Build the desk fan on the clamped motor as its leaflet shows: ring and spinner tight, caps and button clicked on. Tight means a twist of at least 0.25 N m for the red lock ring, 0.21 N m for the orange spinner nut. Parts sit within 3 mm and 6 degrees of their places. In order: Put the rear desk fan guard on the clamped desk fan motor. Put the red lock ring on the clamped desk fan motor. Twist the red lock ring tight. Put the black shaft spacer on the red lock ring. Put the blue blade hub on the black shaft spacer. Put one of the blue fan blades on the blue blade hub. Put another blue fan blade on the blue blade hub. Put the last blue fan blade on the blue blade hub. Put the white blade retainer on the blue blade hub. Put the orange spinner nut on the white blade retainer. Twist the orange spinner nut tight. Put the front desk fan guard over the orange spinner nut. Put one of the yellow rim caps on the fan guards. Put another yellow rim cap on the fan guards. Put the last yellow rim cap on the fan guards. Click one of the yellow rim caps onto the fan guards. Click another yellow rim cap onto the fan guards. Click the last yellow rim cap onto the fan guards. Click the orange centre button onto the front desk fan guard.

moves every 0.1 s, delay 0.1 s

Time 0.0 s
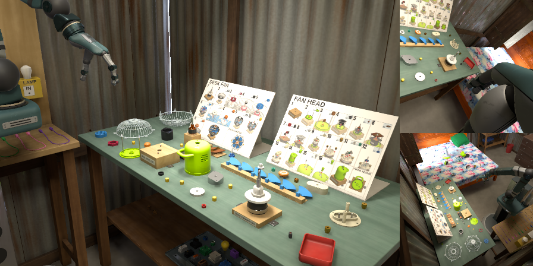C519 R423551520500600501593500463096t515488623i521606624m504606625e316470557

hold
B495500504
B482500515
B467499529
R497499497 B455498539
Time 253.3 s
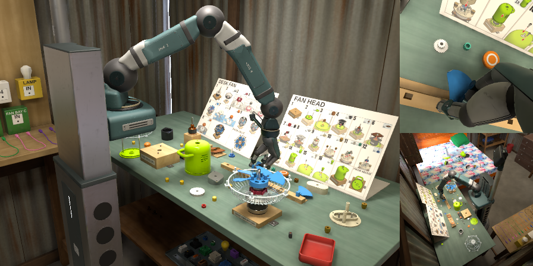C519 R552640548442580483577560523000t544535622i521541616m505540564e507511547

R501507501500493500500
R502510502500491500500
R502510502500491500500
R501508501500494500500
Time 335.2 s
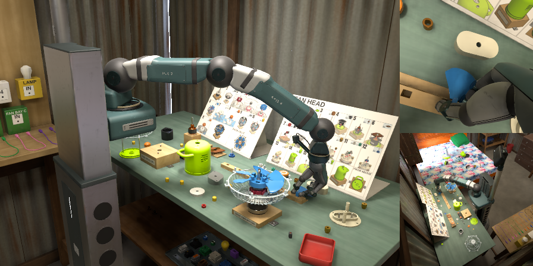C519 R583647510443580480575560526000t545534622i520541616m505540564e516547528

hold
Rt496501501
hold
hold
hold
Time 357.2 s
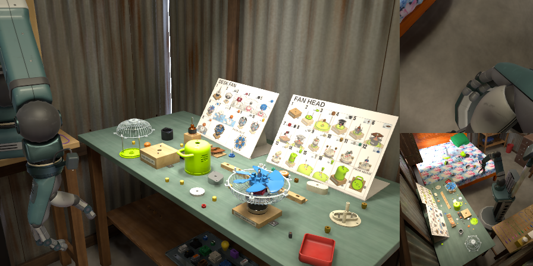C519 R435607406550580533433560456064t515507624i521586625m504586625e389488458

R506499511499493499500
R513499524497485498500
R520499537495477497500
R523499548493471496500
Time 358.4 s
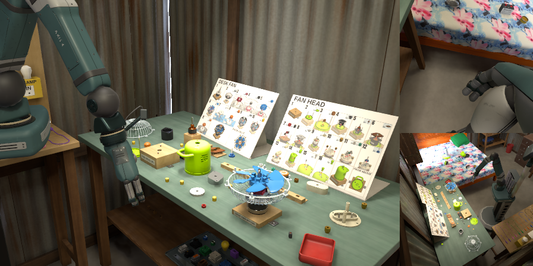C519 R461611463506589546538541417064t515507624i521586625m504586625e399481484

R532511559491465494500
R532512559491466493500
R531513558490466493500
R531515558490467493500
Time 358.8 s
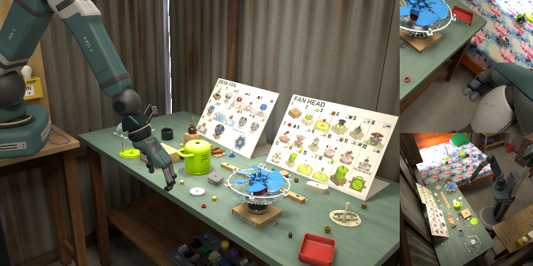C519 R474616486493595532578525443064t515507624i521586625m504586625e408485493

R530516558490468492500
R527517558490469492500
R524518557490470492500
R520519552491473492500
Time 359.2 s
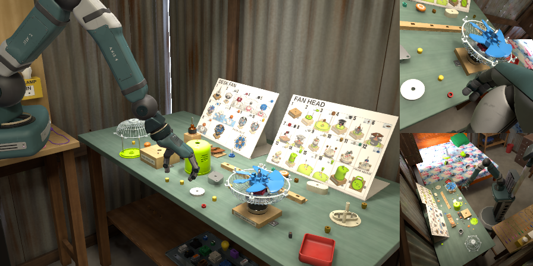C519 R486624509492599512598510484064t515507624i521586625m504586625e418492503

R516520545492477492500
R511517534494483493500
R507514524496488495500
R504510514498493497500
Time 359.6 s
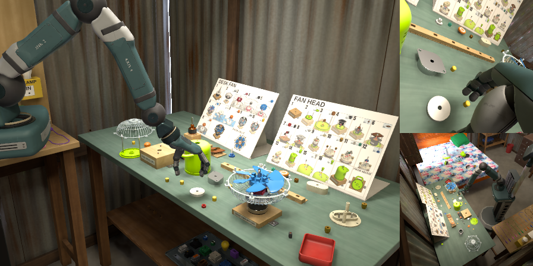C519 R492631523500600501599500511064t515507624i521586625m504586625e424500511

R502506507
R501502503500499499500
hold
R500500501
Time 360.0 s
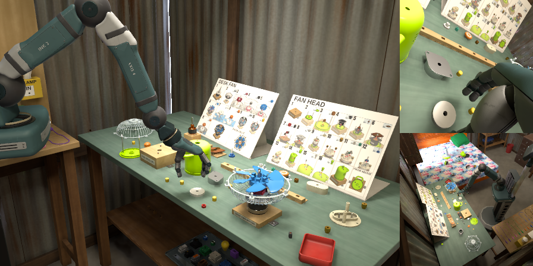C519 R492633525501600500599499514064t515507624i521586625m504586625e425501512

hold
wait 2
R501503500
R503507500
R507516501
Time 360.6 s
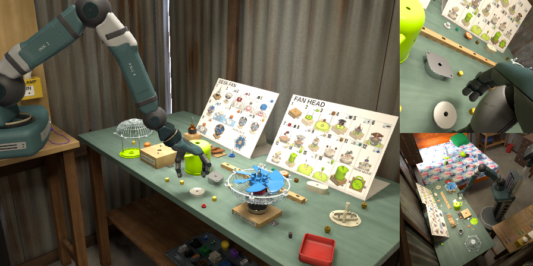C519 R493634525501600500599499513064t515507624i521586625m504586625e426502512

R510524502
R509526502
R506524501
R503519500
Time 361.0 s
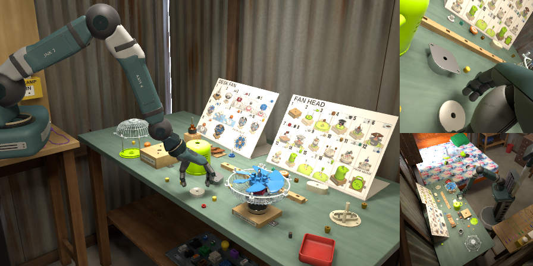C519 R496645526501600500599499513064t515507624i521586625m504586625e432512513

R501514500
R500508500
R499504500
hold
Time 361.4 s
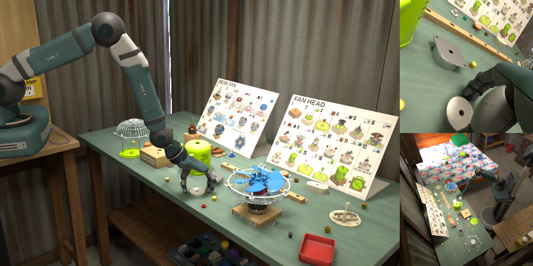C519 R497649526501600500599499513064t515507624i521586625m504586625e434515513

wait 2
R500500500t500506500i500495500m500495500
hold
Ri500495500m500495500
Rt500505500i500495500m500495500
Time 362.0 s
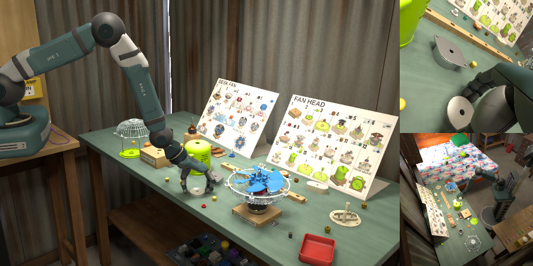C519 R496649526501600500599499513056t516511624i521582625m504582625e434515513

Rt500505500i500495500m500495500
Ri500495500m500495500
Rt500504500i500495500m500495500
Rt500499500i500495500m500495500
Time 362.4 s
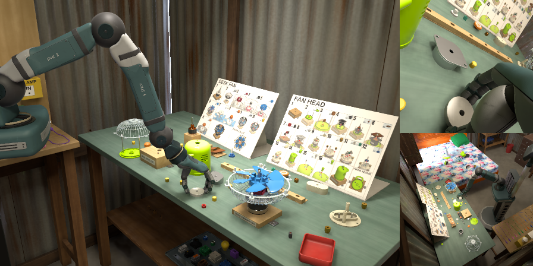C519 R497649526501600500599499513047t516515624i521577625m504577625e434515513

Rt500502500i500499500m500499500
Rt500507499i500498499
Rt500512499i500496499m500499499
Rt500512499m500498499
Rt501511499i499493499m500495499
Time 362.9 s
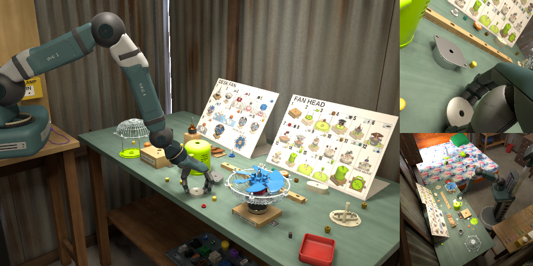C519 R497649526501600500599499513045t515516624i521575625m504576625e434515513

hold
hold
R500498500i500493499
R500495500
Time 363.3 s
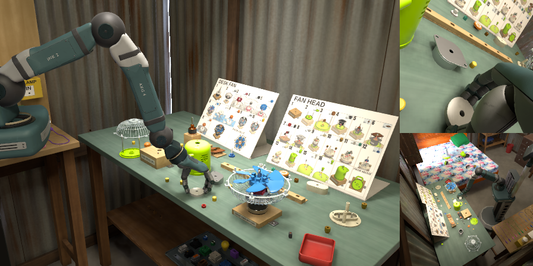C519 R497649526501600500599499513044t515516624i521575625m504576625e434515513

R501486499
R504475498
R509463496500501500500
R515456493500502500500
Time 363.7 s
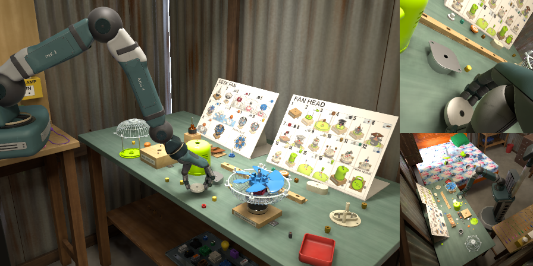C519 R498641525501600500599499513044t516516624i521574625m504575625e430507512

R522453488500503500500
R527454485500504501500
R532456481500504501500
R536460478500504500500
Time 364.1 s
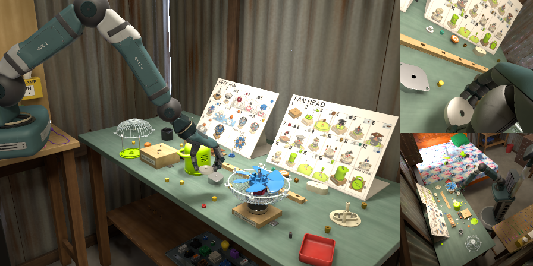C519 R508621520501600500600499508044t516516624i521574625m504575625e424499508

R538466475500505500500
R540471471500505500500
R541479468500505499500
R541486467500506499500
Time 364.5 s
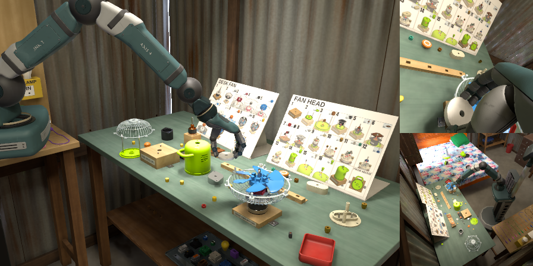C519 R525606508501600500600499501044t516516624i521574625m504575625e426501503

R537494468500505499500
R531501471500504499500
R523506477500503499500
R516507483500502500500
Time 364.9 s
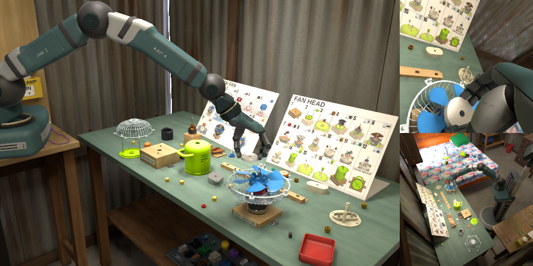C519 R540605495501600500600499493044t516516624i521574625m504575625e433512498

R509505490500501500500
R504503495500501499500
hold
hold
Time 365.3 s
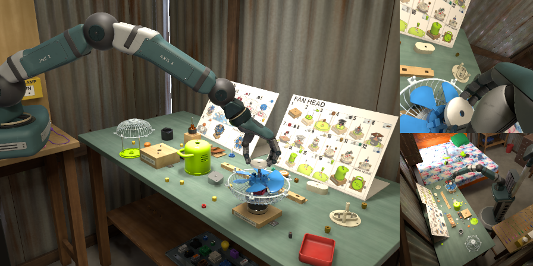C519 R543607492501600500600499492043t516516624i521574625m504575625e435515497

hold
R501501500
R501503500
R501507500
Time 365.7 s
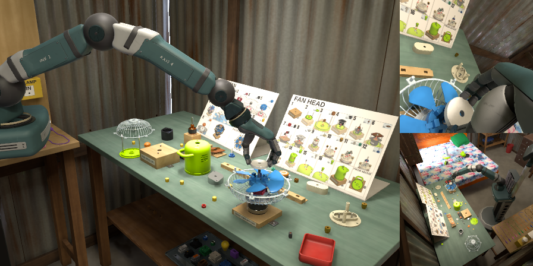C519 R543607492501600500600499492043t516516624i521574625m504575625e435516497

R501509501
R500511501
R500512500
R500511500
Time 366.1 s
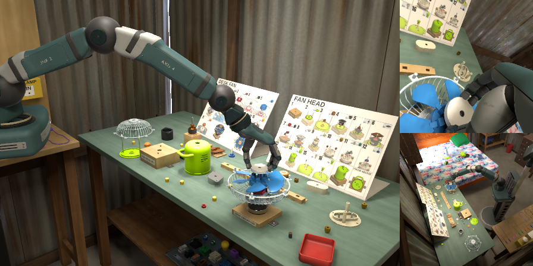C519 R544612492501600500600499492043t516516624i521574625m504575625e436518497

R500509500
R500507500
R500506500
hold
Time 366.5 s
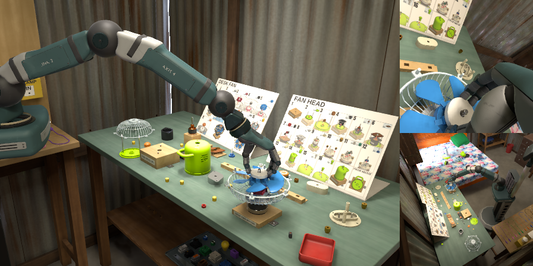C519 R544615492501600500600499492043t516516624i521574625m504575625e437520497

hold
R500501500498497500500
R500501501495493500500
R499501502491488500500t499511499
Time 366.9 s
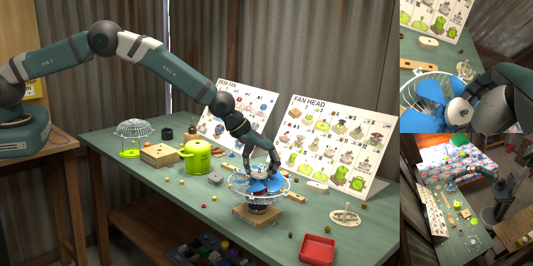C519 R544615492501600497600498497043t516516624i521574625m504575625e437520497

R499502502489485500500
R499502502489486499500
R499501501492489499500
R500501500496494500500
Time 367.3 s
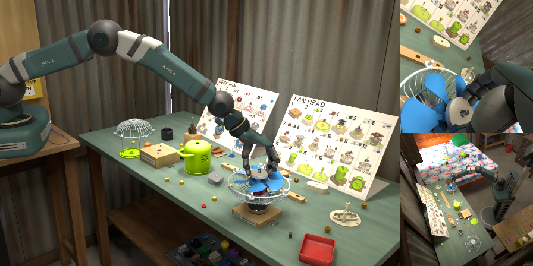C519 R543615492505598482599498517043t516517625i521574625m504575626e437519498

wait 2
R500501499500500500500
Rt500508499i499496500m500497499
Rt500503500i500499500m500499500
Rt500499500i500501500m500501500
Rt500497500i500503500m500503500
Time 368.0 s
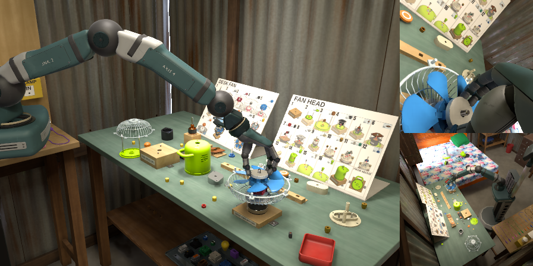C519 R543615492505598481598499518045t516516625i522575625m504576626e437519498

Rt500495500i500505500m500505500
Rt499490500i500512500m500511500
Rt499493500i500509500m500508500
hold
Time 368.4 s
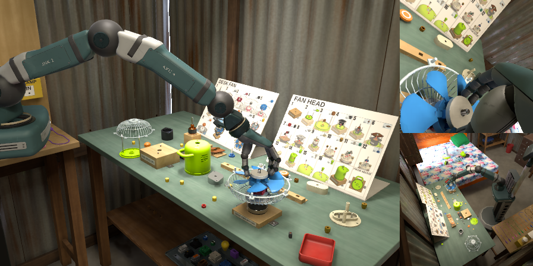C519 R543615492505598481598499518063t515507625i522585625m504585626e437520498

R500500501
hold
R500500501
Rt500501500
hold
R500499500
R500497499
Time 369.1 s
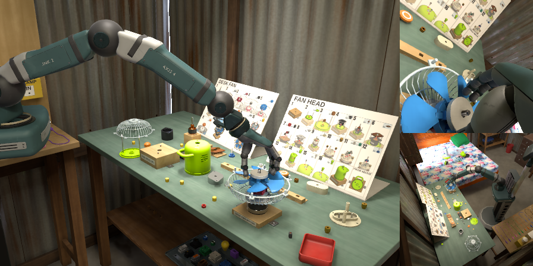C519 R543615492505598481598499518064t515508625i521586625m504586626e437520498

R499494500
R497488506500499500500
R493484516500498500500
R486487530501497501500
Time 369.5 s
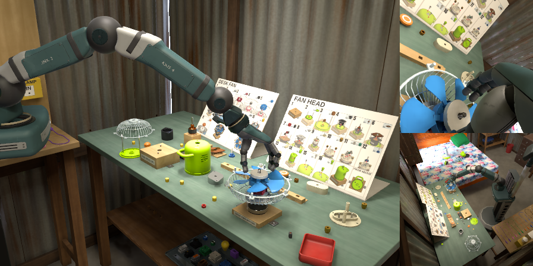C519 R542611495505598481598499520063t515508625i521586625m504586626e435515500

R480492542502496501500
R474496551502494501500
R470499554502493502500
R468500554502493502500
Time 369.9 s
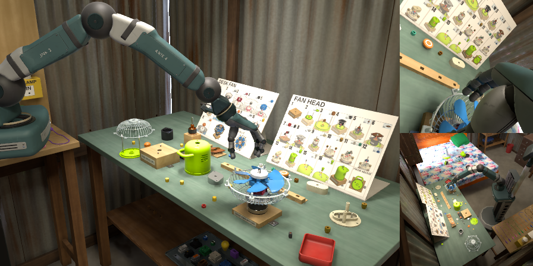C519 R531609516505599484596500528063t515508625i521586625m504586626e429506508

R467501554502493502500
R465502554502493502500
R464503552502493502500
R463503552502493502500
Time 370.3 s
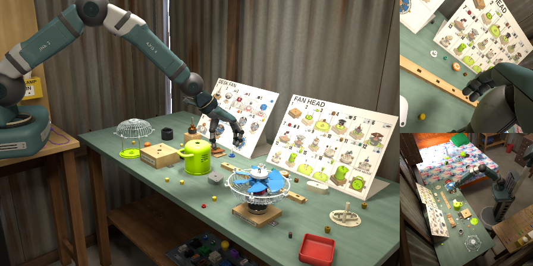C519 R517609539505599487592501538063t515508625i521586625m504586626e423500517

R462503551502492503500
R461504551501492503500
R460505551501492502500
R460505550501491502500
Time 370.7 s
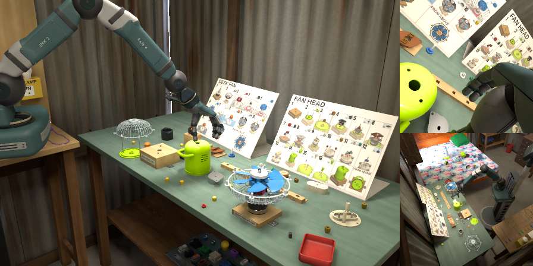C519 R500611560503599490587502549063t515508625i521586625m504586626e417496526

R460506550501491502500
R459507551502491502500
R459507550501491503500
R460508549501491503500
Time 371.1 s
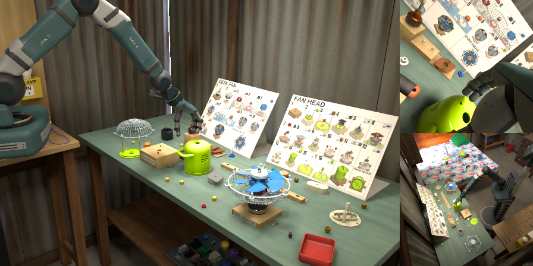C519 R483614581502600491579504561063t515508625i521586625m504586626e411494535

R459509550501491502500
R459510550501491502500
R459511549501491502500
R459512548501491502500
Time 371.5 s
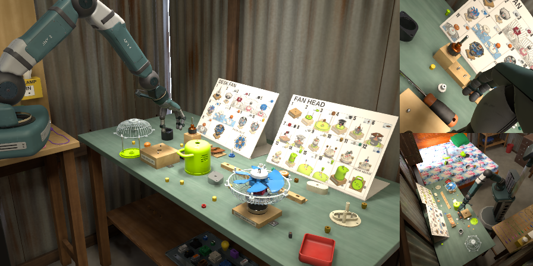C519 R466618602499600492570506571063t515508625i521586625m504586626e406497545

R458512548501491502500
R458514547500491503500
R458516544500492502500
R461517539501493502500
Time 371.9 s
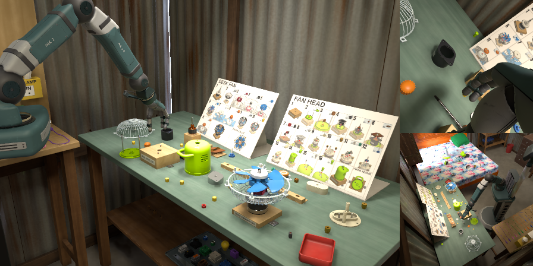C519 R448625622497600492559508580063t515508625i521586625m504586626e401502557

R466516533501494502500
R474514524500495501500
R481512516500497501500
R489508509
